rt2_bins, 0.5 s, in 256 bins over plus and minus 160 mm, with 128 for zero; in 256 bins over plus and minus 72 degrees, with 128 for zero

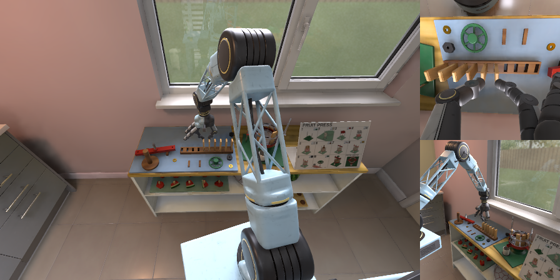R 749 -8 158, -2 -4 -100, 31 95 -4, 20, tips 0 -23 176, 30 125 157, 0 21 178, -30 124 157. Camera 17 181 919, 66 -19 -72, -28 -96 0

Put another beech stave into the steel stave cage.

0 132 142 123 128 129 132 222 128 128 128 128 128 128 128 128 128 128 128 128
